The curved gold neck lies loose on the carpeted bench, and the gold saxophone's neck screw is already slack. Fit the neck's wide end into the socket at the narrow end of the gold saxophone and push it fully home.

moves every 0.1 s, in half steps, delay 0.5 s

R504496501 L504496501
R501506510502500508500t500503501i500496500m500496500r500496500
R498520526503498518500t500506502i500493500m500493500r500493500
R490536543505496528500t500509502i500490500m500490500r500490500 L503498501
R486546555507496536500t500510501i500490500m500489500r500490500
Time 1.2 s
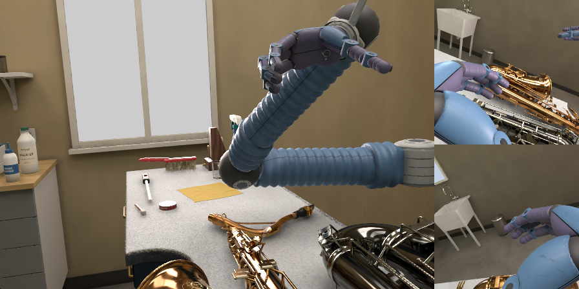C509 R536496375499542409400498500116t515473639i523611642m506611642r489611637e513556502 L630517380431549554563504577116t515527639i523389642m506389642r489389637e752583326

R483552560509496541500t500509503i500489500m500489500r500489500
R486554561509496543500t500509501i500489500m500489500r500489500e504520612
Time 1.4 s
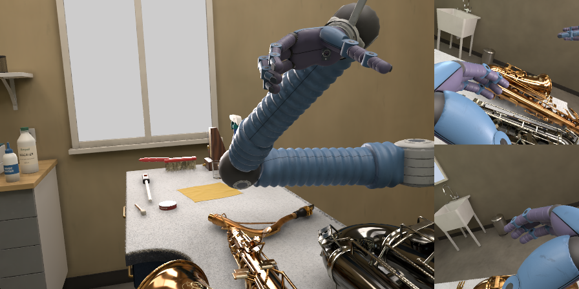C509 R536497375499542409400498500116t515473639i523611642m506611642r489611637e513556502 L631517380431549554563504577116t515527639i523389642m506389642r489389637e752583326

R487552559511496543500t500511500i500489500m500490500r500489500e508514617
R487552559511498543500t500512500i500490500m500489500r500489500
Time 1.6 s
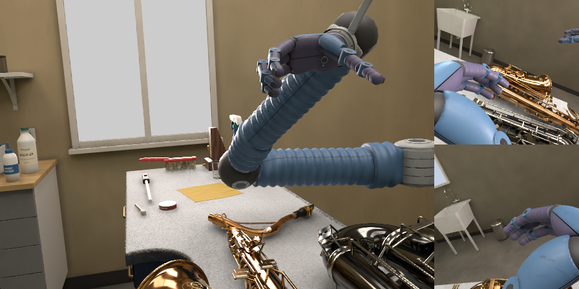C509 R536499377497543410400493500116t515476640i523607642m506607642r489608637e512557506 L631517379431549554563504577116t515527639i523389642m506389642r489389637e752583326

R489548558513498542500t500505500i500490500m500489500r500489500
R489548558515496541500t500504500i500490500m500489500r500490500
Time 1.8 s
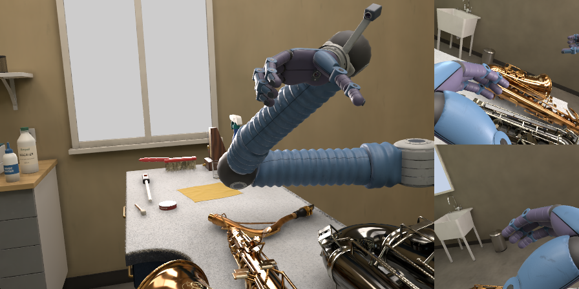C509 R534504382493545411402480498102t515483641i523600642m506600642r490601637e512560515 L631517379431549554563504577116t515527639i523389642m506389642r489389637e752583326

R490544555515496541500t500504498i500495500m500495500r500495500
R493542557515496541500t500506499i500496500m500497500r500497500
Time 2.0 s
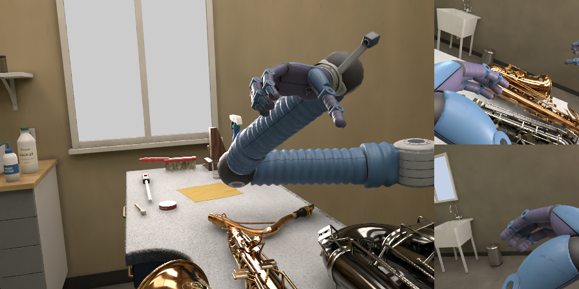C509 R531512391485546413408461495086t515490643i523591642m506591642r490592637e512562527 L630517380431549554563504577116t515527639i523389642m506389642r489389637e752583326

R494540554516494539500t500504500
R494540554518494538500t500505501
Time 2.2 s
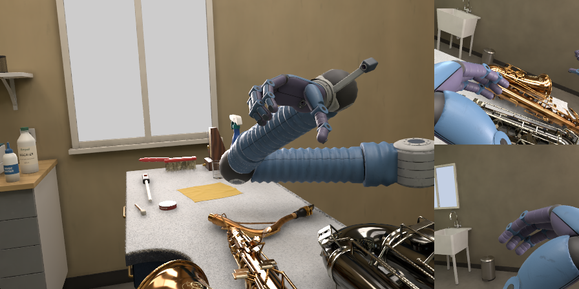C509 R529518397478547414415448493072t515497643i523585642m506585642r490585637e513563539 L631517380431549554563504577116t515527639i523389642m506389642r489389637e752583326

R496538554520492538500
R498536553522492537500t500501500
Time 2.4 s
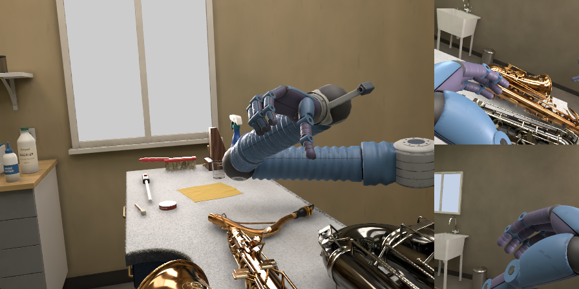C509 R527523403472548417424436488066t515496643i523578642m506578642r490579637e515563551 L630517379431549554563504577116t515527639i523389642m506389642r489389637e752584326

R496534554522492537500t500505501i500496499m500498499
R497532551522490535500t500501500i500500499m500499500
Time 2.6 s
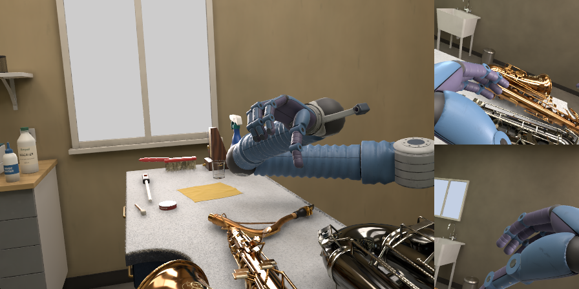C509 R526528409466548419435426483062t515500643i523577642m506577642r490578637e519563562 L630517380431549554563504577116t515527639i523389642m506389642r489389637e752584326

R497532551523488535500t500502500i500499500e557474581
R498530553525488534500i500502501
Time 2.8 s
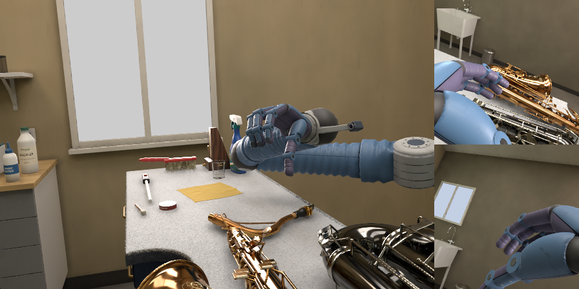C509 R525532415461548422446419477058t515503643i523576642m506576642r490577637e523561573 L630517380431549554563504577116t515527639i523389642m506389642r489389637e752584326

R498528553525488534500m500501500
R497528551525486532500i500501500
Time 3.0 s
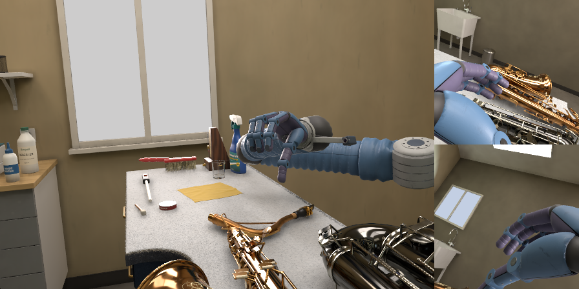C509 R524535419458549424455416470057t515504644i523576642m506576642r490577637e528558583 L631517380431549554563504577116t515527639i523389642m506389642r489389637e752584326

R497526551525484532500
R497524551527482531500
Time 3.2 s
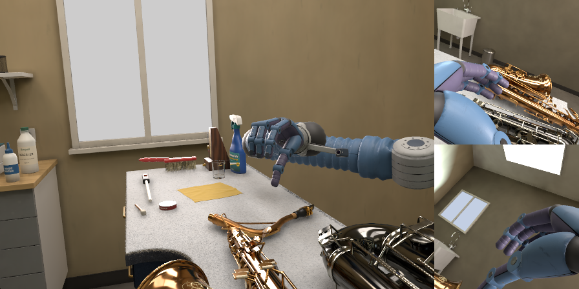C509 R523539424454549426468413462053t515506644i523574641m506575642r490577637e534554593 L630517380431549554563504577116t515527639i523389642m506389642r489389637e752584326

R499522551526482530500
R500520548525480528500
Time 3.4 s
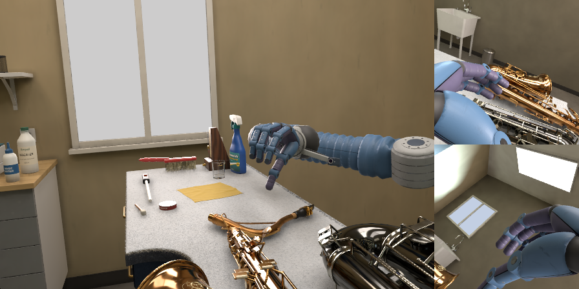C509 R522544431449549429484414451054t515506644i523575642m506575642r490577637e541552601 L630517380431549554563504577116t515527639i523389642m506389642r489389637e753584326

R500520546525478528500
R499516544525478528500
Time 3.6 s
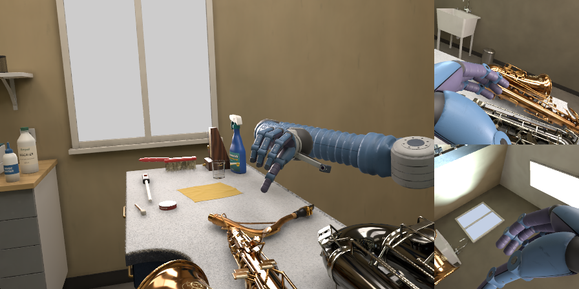C509 R521547437447549431497418443054t515507644i523576642m506576642r490577637e548548608 L630517380431549554563504577116t515527639i523389642m506389642r489389637e753584326

R499514542525476526500
R500514540526474523500
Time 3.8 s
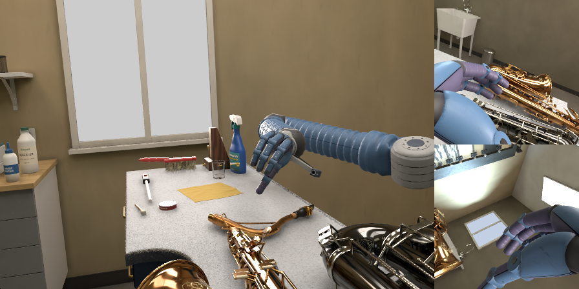C509 R521550442446550432510424436054t515507644i523576642m506576642r490577637e555544614 L630517380431549554563504577116t515527639i523389642m506389642r489389637e753584326

R501512537526474523500
R503510535528474523500
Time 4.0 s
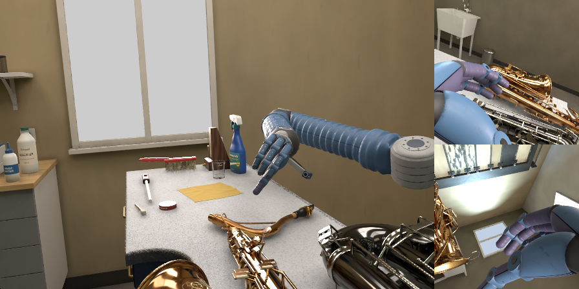C509 R521552446445550433520430432054t515507644i523576642m506576642r490577637e561539619 L631517380431549554563504577116t515527639i523389642m506389642r489389637e753584326

R500510534527472521500
R501510531529470518500e510460491
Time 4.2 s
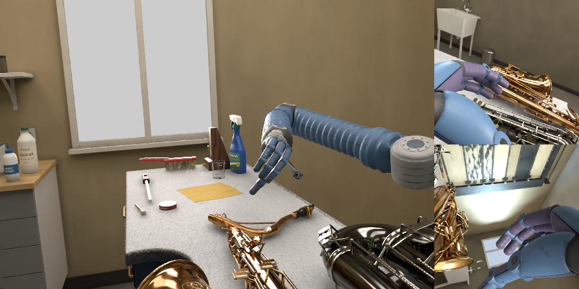C509 R520555452446551433535441427054t515507644i523576642m506576642r490577637e567535622 L630517380431549554563504577116t515527639i523389642m506389642r489389637e753584326

R499510530528472516500
R499510530528472516500
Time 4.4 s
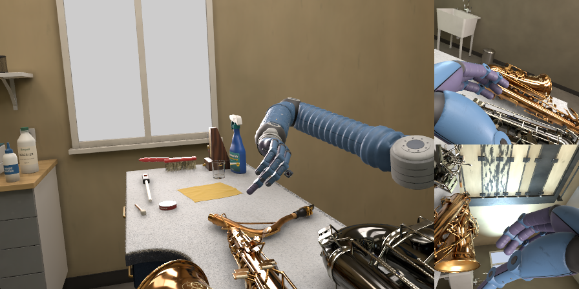C509 R520557456448552433547452426054t515507644i523576642m506576642r490577637e571530624 L630517380431549554563504577116t515527639i523389642m506389642r489389637e753584326

R500510527529470514500
R500510527529470514500
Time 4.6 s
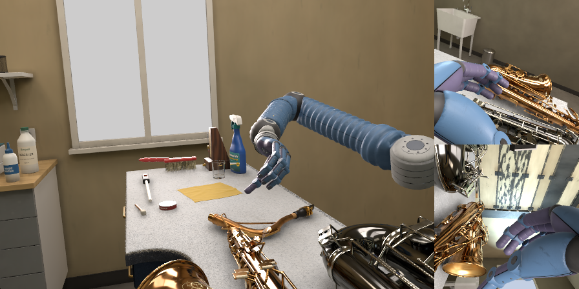C509 R520558460450555433558464427054t515507644i523576642m506576642r490577637e575524624 L630517380431549554563504577116t515527639i523389642m506389642r489389637e753584326

R500508527529472514500
R500508527529472514500
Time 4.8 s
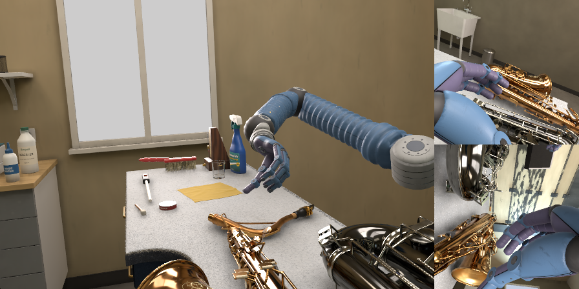C509 R520560463453558434568475431054t515507644i523576642m506576642r490577637e577520624 L631517379431549554563504577116t515527639i523389642m506389642r489389637e752584326

R498508526531470511500
R498510526531470511500
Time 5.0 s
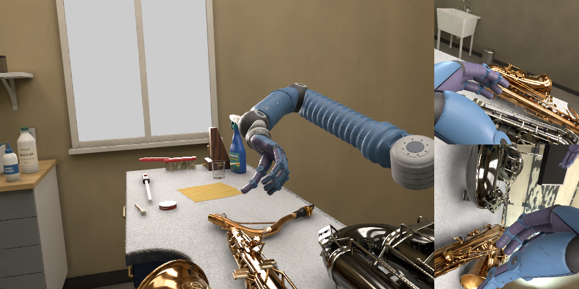C509 R520562466456562435576486436054t515507644i523576642m506576642r490577637e577516622 L630517379431549554563504577116t515527639i523389642m506389642r489389637e752584326

R497510524531470511500
R499510523531470511500
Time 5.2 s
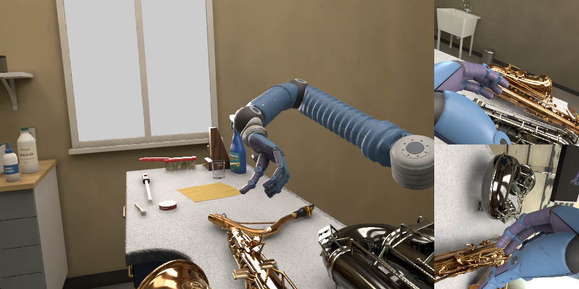C509 R520563469460567437583497444054t515507644i523576642m506576642r490577637e577512620 L630517379431549554563504577116t515527639i523389642m506389642r489389637e752584326

R497508524530470509500
R496508522530470509500
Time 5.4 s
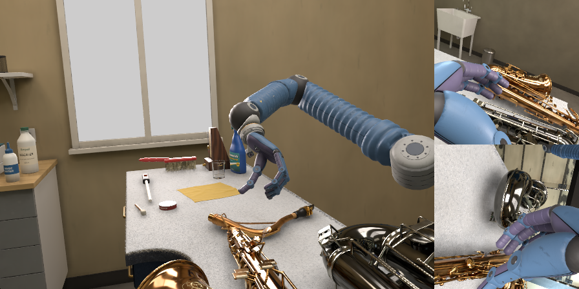C509 R520565472463572441588507453054t515507644i523576642m506576642r490577637e576508618 L631517379431549554563504577116t515527639i523389642m506389642r489389637e752584326

R496510522530470509500
R498512520530470507500
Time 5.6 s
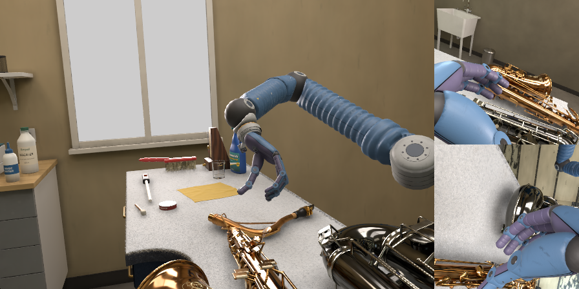C509 R519567475466576445592515465054t515507644i523576642m506576642r490577637e574505615 L630517379431549554563504577116t515527639i523389642m506389642r489389637e752584326

R496510520532470507500
R493510519532470507500
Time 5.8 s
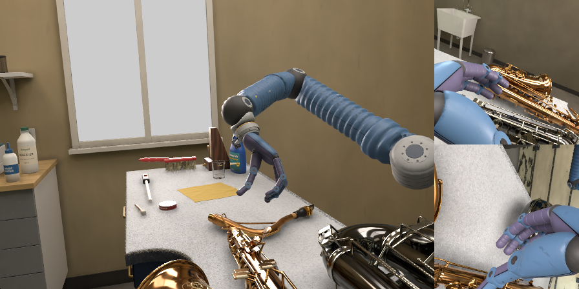C509 R519568478469581450595522477054t515507644i523576642m506576642r490577637e572502611 L630517379431549554563504577116t515527639i523389642m506389642r489389637e752584326

R495512516532468507500
R495514516529468506500
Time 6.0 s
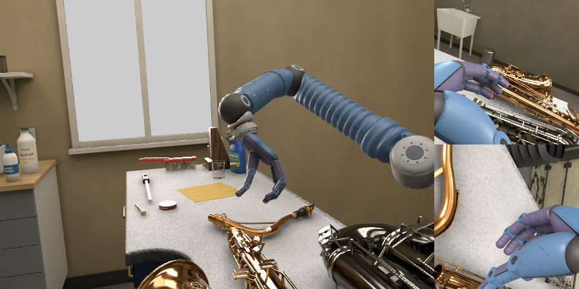C509 R519570480472585456596527491054t515507644i523576642m506576642r490577637e570499608 L630517379431549554563504577116t515527639i523389642m506389642r489389637e752584326

R492516515529470506500
R490516514531470505500
